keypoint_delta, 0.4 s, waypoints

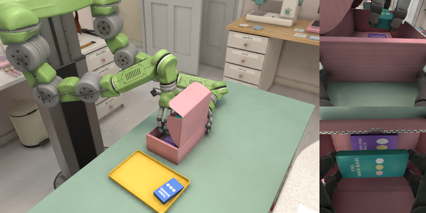R 38 627 792, 14 98 -12, 60 1 80, 104, tips 19 -61 147, 18 59 147, -18 60 147, -18 -61 147. L 115 680 863, -60 18 -78, -79 -1 61, 126, tips 19 80 140, 18 -78 141, -18 -77 143, -18 80 141. Base. Camera 1517, -2 57 82, 100 3 0

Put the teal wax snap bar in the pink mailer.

R510551495499504522481502499t500518501i500471501m500471501r500529501 L500500500500501500499500500t500490504i500519506m500545507r500451509 B500500500
